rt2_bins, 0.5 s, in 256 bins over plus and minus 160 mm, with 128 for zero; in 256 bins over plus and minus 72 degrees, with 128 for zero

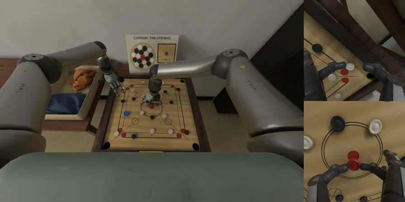R 516 -2 27, 2 7 -100, 27 96 7, 24, tips 0 -23 129, 23 78 145, 0 19 130, -23 78 145. L 660 297 60, 0 1 -100, 77 63 1, 37, tips 0 28 129, 23 -103 129, 0 -26 131, -23 -103 129. Base. Head 0 57. Camera 126 1 677, 54 0 -84, 0 -100 0

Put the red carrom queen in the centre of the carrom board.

0 121 131 115 128 128 128 236 128 128 128 128 128 128 128 128 128 128 128 128 130 123 125 128 128 128 180 128 128 128 128 128 128 128 128 128 128 128 128 128 128 128 128 128
